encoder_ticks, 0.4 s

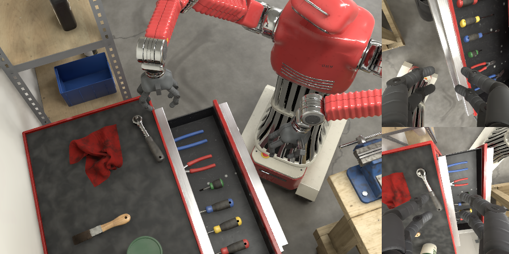R joints -25 144 47 63 -51 101 70, 583 -360 518, 7 2 -100, -59 81 -2, 54, tips 18 -37 147, 18 33 147, -18 33 147, -18 -33 147. L joints 148 24 -121 111 -60 56 10, 498 32 341, 22 -19 -96, 43 -86 27, 45, tips 18 35 146, 18 -26 145, -18 -26 145, -18 26 145. Torso joints 273. Camera 1172 107 1755, -39 -24 -89, -45 89 -5
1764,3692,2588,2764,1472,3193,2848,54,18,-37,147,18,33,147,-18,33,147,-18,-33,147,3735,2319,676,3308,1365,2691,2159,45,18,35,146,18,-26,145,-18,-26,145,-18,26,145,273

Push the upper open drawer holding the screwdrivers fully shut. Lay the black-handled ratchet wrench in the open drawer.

1689,3702,2609,2695,1452,3160,2685,50,18,-33,147,18,33,147,-18,33,147,-18,-33,147,3712,2299,627,3418,1173,2559,2441,56,18,36,147,18,-36,147,-18,-36,147,-18,36,147,271
